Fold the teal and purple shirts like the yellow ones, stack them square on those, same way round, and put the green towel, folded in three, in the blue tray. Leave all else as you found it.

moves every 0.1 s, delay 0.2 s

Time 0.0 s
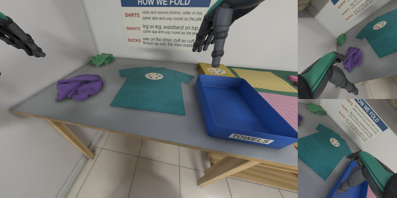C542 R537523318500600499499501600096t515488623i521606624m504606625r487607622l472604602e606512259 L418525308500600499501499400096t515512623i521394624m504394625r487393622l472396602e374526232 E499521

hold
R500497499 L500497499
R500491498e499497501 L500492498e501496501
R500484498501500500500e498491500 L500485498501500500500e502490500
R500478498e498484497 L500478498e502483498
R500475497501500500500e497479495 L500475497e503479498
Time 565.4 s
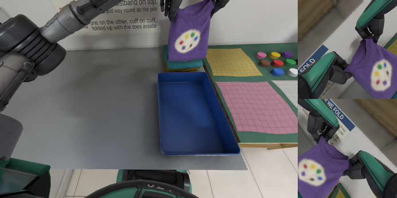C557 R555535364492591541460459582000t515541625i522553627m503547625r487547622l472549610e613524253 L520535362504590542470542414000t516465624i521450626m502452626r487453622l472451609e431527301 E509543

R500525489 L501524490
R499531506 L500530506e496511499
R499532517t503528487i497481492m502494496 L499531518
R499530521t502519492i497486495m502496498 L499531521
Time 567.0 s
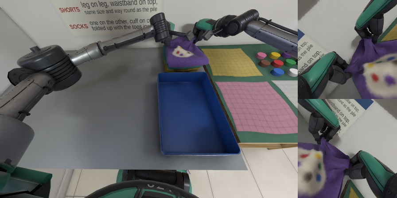C557 R555573383492591542461459582000t515542625i520555627m503545624r487547622l472549610e601538266 L519573382505590543467542415000t516465624i521450626m502452626r487453622l472451609e434543299 E509543

Rt501517494i500486495m502497499
Ri497486495 L499499500
hold
hold
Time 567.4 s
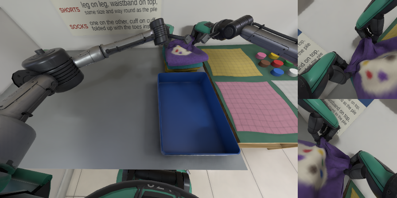C557 R555575384492590542462458582000t516542625i525554627m504546625r487547622l472549610e601539266 L519575383505590543467542415000t516465624i521450626m502452626r487453622l472451609e434543300 E509543

hold
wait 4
R499500502 L499500501
R499500505 L498500502
R499500507 L497500503
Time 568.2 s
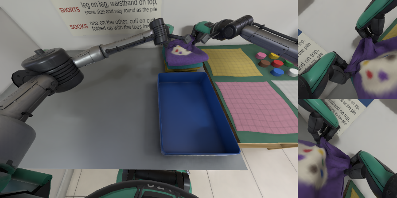C557 R555575384492590542462458582000t515542625i522554627m504546625r487547622l472549610e601539266 L519575383505590543467542415000t516465624i521450626m502452626r487453622l472451609e434543300 E509543

R499500507 L497500502
R499500505 L498500501
hold
hold
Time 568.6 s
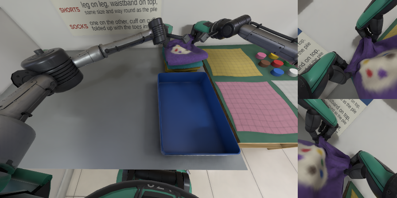C557 R554575387492590542462458582000t515542625i522555627m504546625r487547622l472549610e598539268 L518575384505590543468542415000t516465624i521450626m502452626r487453622l472451609e434543299 E509543

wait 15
Rt501516494i498487495m500497498 Lt503470488i497520491m503509495r500499500l500499500
Rt501506497i499495498m499505500r500507500l499505500 Lt502482493i499509496m502501497r499492501l499493501
Rt500491499i499508500m500513500r500513501l499516501 Lt500500499i500490501m501487499r499480502l499483501
Rt500482500i499509498m500522500r499520500l499521501 Lt499510500i500482501m500484499r499480500l500481501
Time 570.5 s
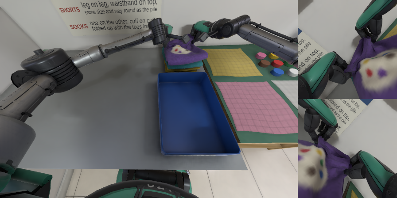C557 R554575387492590542462458582000t515543625i522556627m504547625r487548622l472550610e598539268 L518575384505590543468542415000t516466624i522450626m504451626r487451622l472449609e434543299 E509543

Rt500481500i499515499m501520501r500516500l500514500 Lt499511500i499481500m500486499r501487499l501487500
Rt500488500i500510499m500512500l501505499 Lt499511501i499484498m500487500r501493499l501494499
Rm500504500r501504499l501504499 Lt500504500i499493498m500494500l501496499
Li500499499l500497499
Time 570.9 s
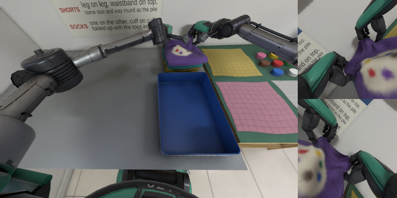C557 R554575387492590542462458582029t515525624i521569626m504569626r487568622l471568610e598539268 L518575384505590543467542415028t515475624i521432626m504433625r487432622l472431610e434543299 E509543

Rt499500500 Lt500499500
Li500501500
Rt500501500 Lt500498500i500499500r500503500l500502500
Lt500494499i500501500m500501500r500505500l500504500
Lt501492499i500503500m500502500
hold
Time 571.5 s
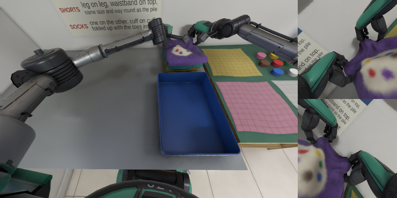C557 R554575387492590542462458582030t515524624i521570625m504570625r488570621l472572610e598539268 L518575384505590543467542415030t515475624i521430625m504430625r487431622l473429609e434543299 E509543

Lt500497500r500502500l500502500
Lm500501500r500502500l500503500
R500500501501499500500 L500500502501499500500t500501500m500501500r500502500
R500501505 L499501507501498499500t500502500r500502500l500502500
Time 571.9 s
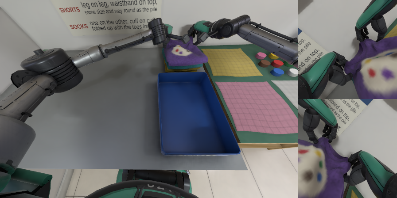C557 R554575387492590542462458582030t515525624i521570625m504570625r488570621l472572610e598539268 L518575384505590543468542415021t516468623i521433625m504432625r487436622l473434609e434543299 E509543

R499502511502498501500 L499502514502498499500m500501500
R498501521503499502500 L499502523503499499500
R498498526504499502500 L500498526504500499500t500501500
R498486520502500501500 L499486520i500499500
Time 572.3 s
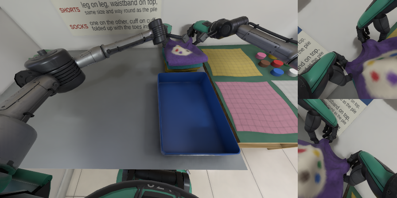C557 R554575392490589544461455580030t515525624i521570625m504570625r488570621l472572610e594541271 L518576389505589545470545416022t515470623i521433625m504433625r487438622l473435609e437544300 E509543

R500475509500500500500 L498473509501500499500t500504501m500498500r500497500l500498500
R503465499499500500500 L496465499499500499500t500505501i500498500m500497500r500492500l500493500e495482503
R505465493e509482497 L495466492498501499500
R506468489498500500500 L495468489498501500500
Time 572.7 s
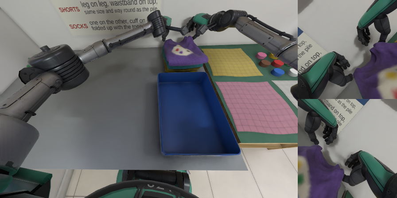C557 R554567397488588545461454580030t515525624i521570625m504570625r488570621l472572610e589538274 L517567394507588547470546416026t515473624i521432625m504432625r487435622l473433609e438540300 E509543

R506472486497500499500 L496472486497500500500
R506474482496499499500 L496474482496500501500
R506474479496499499500 L496474478496500501500
R507475476496499499500 L496475475496501501500
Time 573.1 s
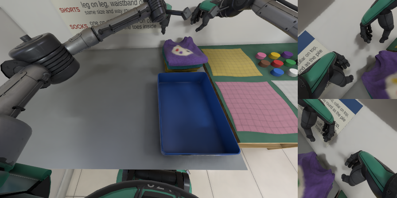C557 R556556391489590542460457581030t515525624i521570625m504570625r488570621l472572610e595532271 L515556389507590543470543415030t515475624i521431625m504431625r487430622l473429609e434535301 E509543

R506477475496500499500 L496477475496501500500
R505481480 L497482480497500501500
R503487487498500500500 L498487486497500501500e494491499
R502494494 L499493493
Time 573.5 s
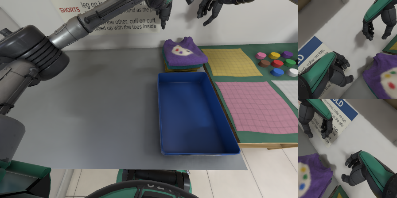C557 R559547382490592538459461583030t515525624i521570625m504570625r488570621l472572610e602528266 L514547380506592539469539413030t515476624i521431625m504431625r487430622l473429609e430531301 E509543

hold
L500500500500500500500
R500499500
hold
